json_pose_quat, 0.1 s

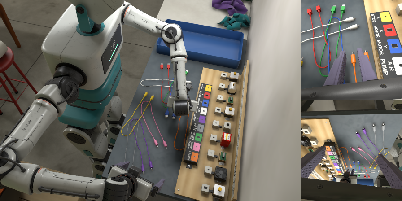R 372 -378 211, 12 56 -82, -98 21 0, 128. L 440 99 50, -3 70 -71, 100 3 0, 28. Base. Camera 484 -726 1124, -15 58 -80, 97 26 1
{"right": {"position": [0.372, -0.378, 0.211], "rotation": [0.235, -0.598, 0.742, 0.191], "gripper": 0.128}, "left": {"position": [0.440, 0.099, 0.050], "rotation": [0.275, -0.644, -0.664, -0.263], "gripper": 0.028}, "base": [0.000, 0.000, 0.000]}

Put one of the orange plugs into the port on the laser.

{"right": {"position": [0.373, -0.378, 0.211]}, "left": {"position": [0.440, 0.099, 0.034], "rotation": [0.273, -0.642, -0.665, -0.267]}}
